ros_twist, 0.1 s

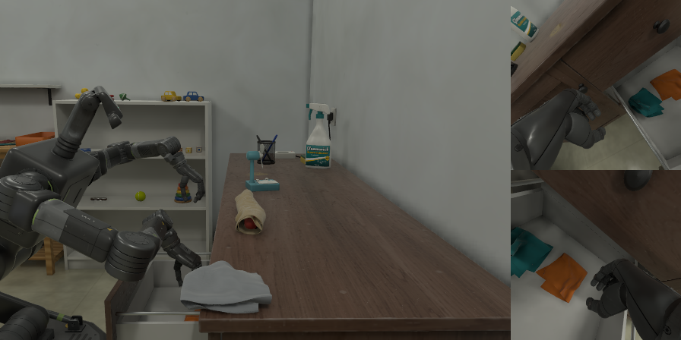R 532 10 503, -9 0 -100, 100 0 -9, 22, tips 15 28 124, 21 66 125, 4 65 125, -13 66 122, -27 68 110. L 504 357 692, -10 -1 -99, -99 0 10, 22, tips 15 -28 124, 21 -66 125, 4 -66 125, -12 -66 122, -28 -67 110. Base. Camera 706 -1235 1108, 3 98 -18, 100 -3 1

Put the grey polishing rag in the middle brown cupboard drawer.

right_twist: {linear: {x: -0.017, y: -0.030, z: 0.038}, angular: {x: 0.02, y: 0.04, z: 0.00}}
right_gripper: {position: 0.023}
right_thumb: {thumb_x: 0.000, thumb_y: 0.000, thumb_z: 0.000}
right_index: {index_x: 0.000, index_y: 0.000, index_z: 0.000}
right_middle: {middle_x: 0.000, middle_y: 0.000, middle_z: 0.000}
right_ring: {ring_x: 0.000, ring_y: 0.000, ring_z: 0.000}
right_little: {little_x: 0.000, little_y: 0.000, little_z: 0.000}
left_twist: {linear: {x: 0.000, y: 0.000, z: 0.000}, angular: {x: 0.00, y: 0.00, z: 0.00}}
left_gripper: {position: 0.022}
left_thumb: {thumb_x: 0.000, thumb_y: 0.000, thumb_z: 0.000}
left_index: {index_x: 0.000, index_y: 0.000, index_z: 0.000}
left_middle: {middle_x: 0.000, middle_y: 0.000, middle_z: 0.000}
left_ring: {ring_x: 0.000, ring_y: 0.000, ring_z: 0.000}
left_little: {little_x: 0.000, little_y: 0.000, little_z: 0.000}
cmd_vel: {linear: {x: 0.000, y: 0.000}, angular: {z: 0.00}}
